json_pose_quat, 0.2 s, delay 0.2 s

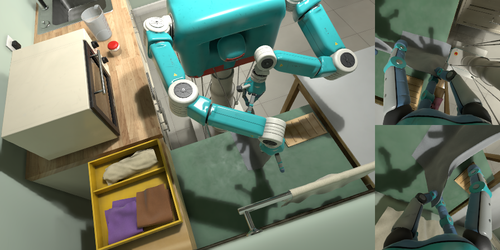R 523 22 936, -6 22 -97, -1 98 22, 0, tips 0 -9 126, 76 0 122, 0 3 126, -85 0 117. L 304 17 940, 22 -26 -94, -48 -87 13, 0, tips 0 3 124, 75 0 122, 0 -4 127, -76 0 122. Base. Camera 775 -259 1773, -48 0 -88, 25 96 -14
{"right": {"position": [0.523, 0.022, 0.936], "rotation": [0.027, 0.008, -0.994, -0.110], "gripper": 0.000, "thumb": [0.000, -0.009, 0.126], "index": [0.076, 0.000, 0.122], "middle": [0.000, 0.003, 0.126], "ring": [-0.085, 0.000, 0.117]}, "left": {"position": [0.304, 0.017, 0.940], "rotation": [0.104, 0.957, -0.233, 0.138], "gripper": 0.000, "thumb": [0.000, 0.003, 0.124], "index": [0.075, 0.000, 0.122], "middle": [0.000, -0.004, 0.127], "ring": [-0.076, 0.000, 0.122]}, "base": [0.000, 0.000, 0.000]}

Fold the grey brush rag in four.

{"right": {"position": [0.523, 0.022, 0.937], "thumb": [0.000, 0.016, 0.110], "middle": [0.000, -0.031, 0.102], "ring": [-0.085, 0.000, 0.118]}, "left": {"position": [0.304, 0.017, 0.939], "thumb": [0.000, -0.019, 0.109], "index": [0.076, 0.000, 0.122], "middle": [0.000, 0.029, 0.104]}}
